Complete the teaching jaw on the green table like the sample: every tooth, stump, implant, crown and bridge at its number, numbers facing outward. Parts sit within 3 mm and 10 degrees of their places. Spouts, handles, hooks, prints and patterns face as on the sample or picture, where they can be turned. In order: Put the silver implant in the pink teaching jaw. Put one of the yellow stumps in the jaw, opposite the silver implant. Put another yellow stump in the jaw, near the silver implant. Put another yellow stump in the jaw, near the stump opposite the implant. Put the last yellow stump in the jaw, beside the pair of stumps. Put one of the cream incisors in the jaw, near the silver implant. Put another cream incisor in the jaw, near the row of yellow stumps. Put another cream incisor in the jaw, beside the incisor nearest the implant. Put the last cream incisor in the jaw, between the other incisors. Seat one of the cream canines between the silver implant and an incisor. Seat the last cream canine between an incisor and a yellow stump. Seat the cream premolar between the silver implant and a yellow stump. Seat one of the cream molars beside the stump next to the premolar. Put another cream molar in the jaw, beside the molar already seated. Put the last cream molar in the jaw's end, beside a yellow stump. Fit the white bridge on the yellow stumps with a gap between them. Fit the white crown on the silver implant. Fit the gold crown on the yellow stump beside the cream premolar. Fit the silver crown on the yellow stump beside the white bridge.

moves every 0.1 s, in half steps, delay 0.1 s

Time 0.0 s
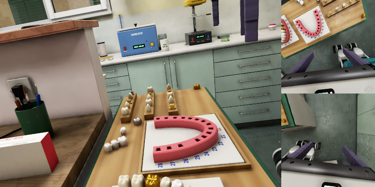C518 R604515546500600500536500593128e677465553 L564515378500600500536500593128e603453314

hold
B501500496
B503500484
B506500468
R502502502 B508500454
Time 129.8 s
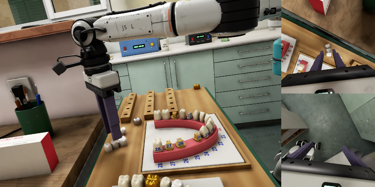C518 R654515567500600500573500568128e723465541 L470564371501600500450500586038e542498348

L500506500
hold
hold
L500500498
hold
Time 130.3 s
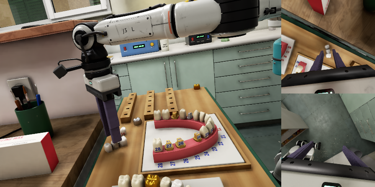C518 R654515567500600500573500568128e723465541 L470566371500600500450500587038e542498348

hold
hold
L500510500
L500518500
L500524500
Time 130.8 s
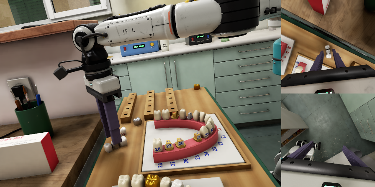C518 R654515567500600500573500568128e723465541 L470567371500600500450500587038e542498348

L500526500
L500520500
L500512500500500500471
hold
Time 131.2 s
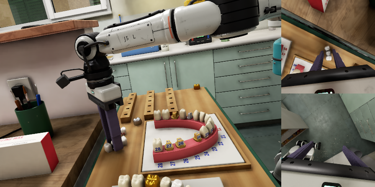C518 R654515567500600500573500568128e723465541 L470572371500600500450500587038e542498348

hold
hold
hold
hold
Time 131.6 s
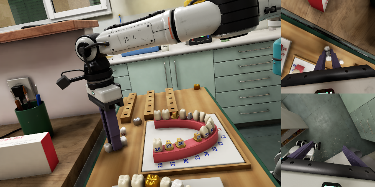C518 R654515567500600500573500568128e723465541 L470572371500600500450500587020e542498348

L500498500
L500488500500502500500
L502474500500508500500
L506446498500528500500
L510424494500550500500
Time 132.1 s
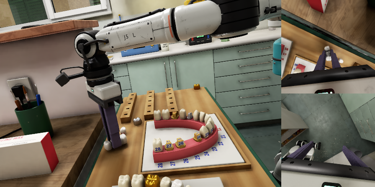C518 R654515567500600500573500568128e723465541 L470569371500600500452500588020e542498348

L522424490500572500500
L532440484500590500500
L542466481500598498500
L550488477500600498500e537500463
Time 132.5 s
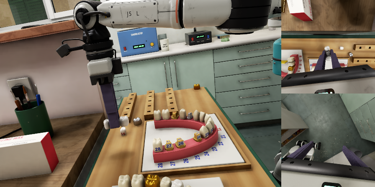C518 R654515567500600500573500568128e723465541 L475554369499600500503500600020e546496344

L558498475500600498500e547502457
L562500475500600500500e553500457
L562500473500600500500e553496461
L562502473500600498500e553500465
